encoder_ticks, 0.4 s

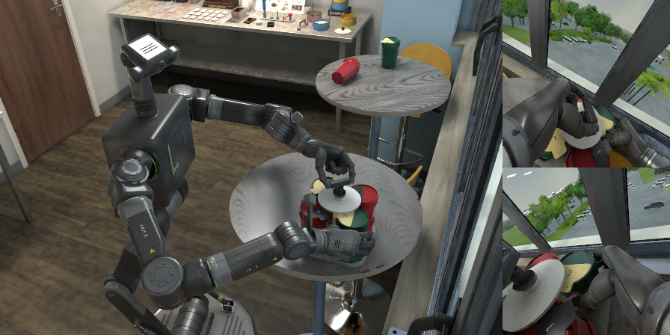R joints 66 54 -63 91 82 -32 63, 608 -187 1135, 18 83 -53, 98 -21 0, 82, tips 15 -2 124, 21 95 126, 4 96 126, -13 96 122, -27 97 106. L joints 77 9 -62 96 25 -79 121, 569 -112 1245, 39 -73 -55, -88 -47 0, 36, tips 16 -10 124, 15 -77 125, 6 -45 63, -10 -43 56, -22 -41 51. Torso joints 392. Base. Camera 591 -1115 2014, -21 78 -59, 98 21 -6
2795,2660,1335,3079,2981,1679,2760,82,15,-2,124,21,95,126,4,96,126,-13,96,122,-27,97,106,2927,2151,1341,3136,2335,1152,3428,36,16,-10,124,15,-77,125,6,-45,63,-10,-43,56,-22,-41,51,392,0,0,2048

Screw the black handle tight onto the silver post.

2792,2654,1332,3079,2967,1683,2771,68,15,7,124,21,88,126,4,88,126,-13,87,122,-27,92,108,2922,2152,1339,3137,2332,1155,3429,21,16,-29,122,17,-60,122,6,-45,63,-10,-43,56,-21,-41,51,392,0,0,2048
